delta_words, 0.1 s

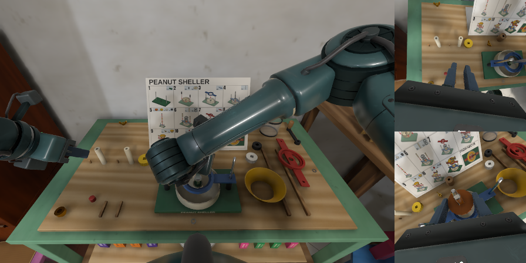R 2 364 321, 23 71 67, 95 0 -32, 56. L -296 313 291, 14 82 56, 97 0 -25, 18. Base. Head 0 40. Camera 550, 0 64 77, 100 0 0

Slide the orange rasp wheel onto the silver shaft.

R down 26 near 1 tipaway 0 close 2 L right 0 B500500500 E500500
